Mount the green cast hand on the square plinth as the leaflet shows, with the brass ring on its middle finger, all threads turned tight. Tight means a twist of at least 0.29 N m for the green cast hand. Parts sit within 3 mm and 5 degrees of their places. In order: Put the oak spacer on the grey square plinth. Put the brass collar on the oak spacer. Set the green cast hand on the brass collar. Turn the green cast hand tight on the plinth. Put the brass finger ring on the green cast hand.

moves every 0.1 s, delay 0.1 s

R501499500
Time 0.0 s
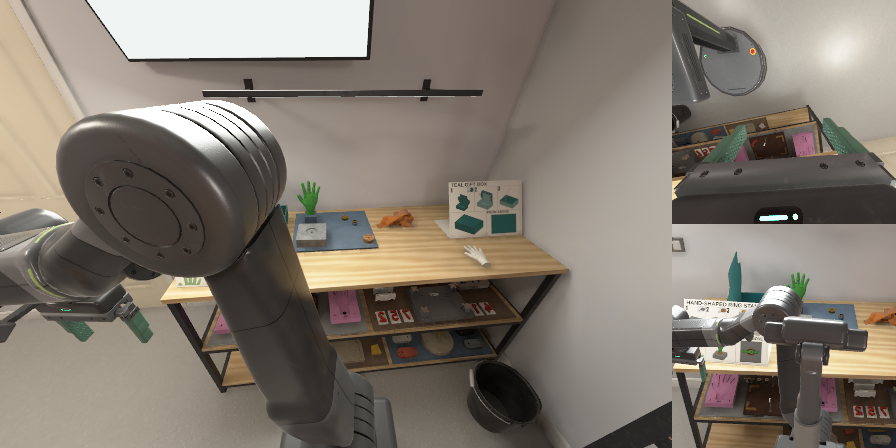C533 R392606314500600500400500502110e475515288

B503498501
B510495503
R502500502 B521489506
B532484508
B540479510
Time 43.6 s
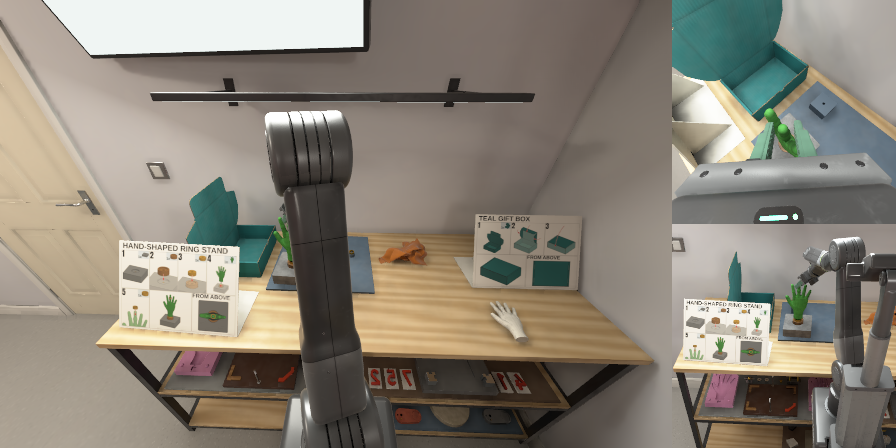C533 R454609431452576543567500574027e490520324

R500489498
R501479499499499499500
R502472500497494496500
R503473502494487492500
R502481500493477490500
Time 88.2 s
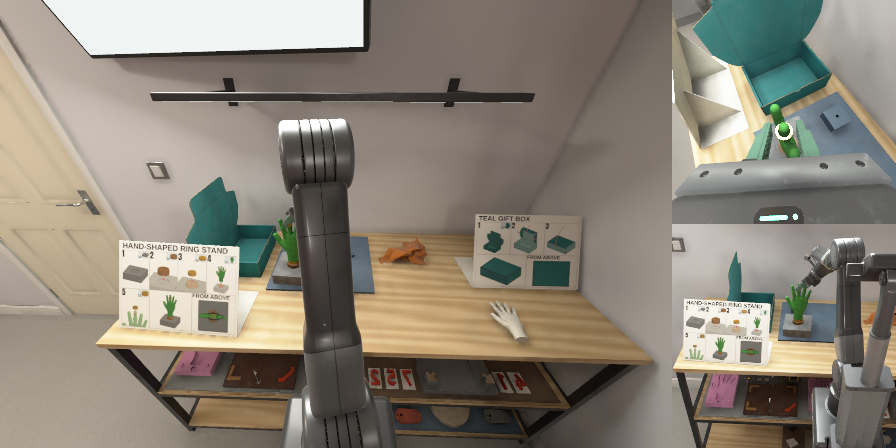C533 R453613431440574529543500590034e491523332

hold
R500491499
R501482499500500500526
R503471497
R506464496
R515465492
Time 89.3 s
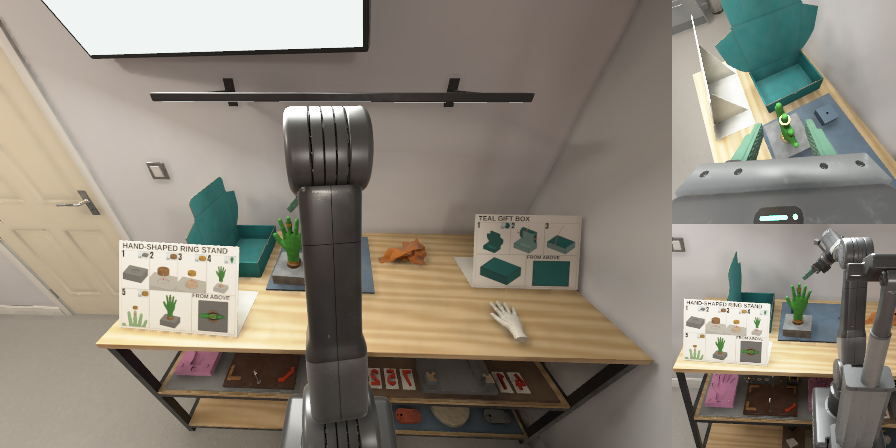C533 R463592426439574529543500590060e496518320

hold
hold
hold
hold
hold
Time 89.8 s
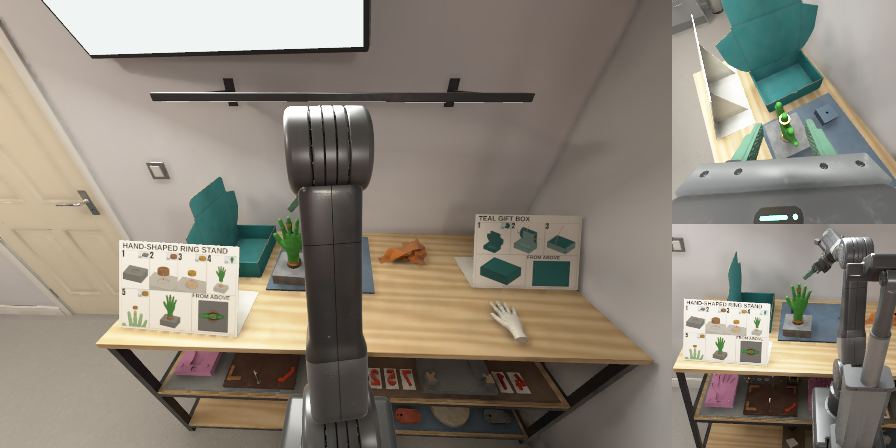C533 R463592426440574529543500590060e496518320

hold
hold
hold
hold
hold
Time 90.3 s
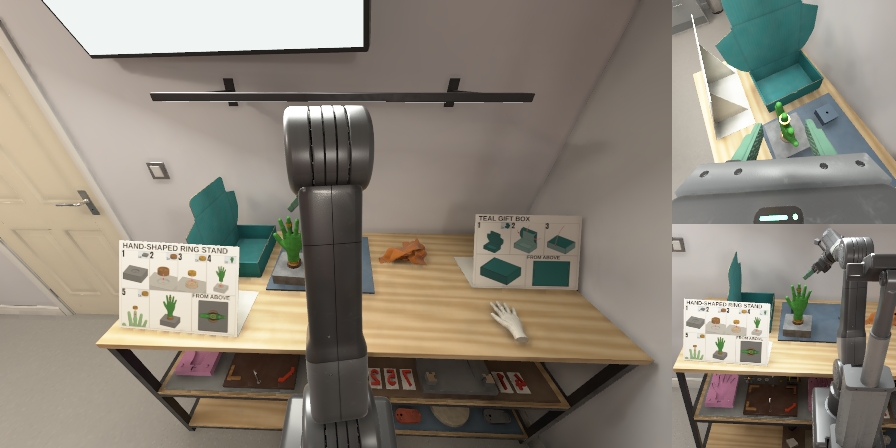C533 R463592426440574529543500590060e496518320

done
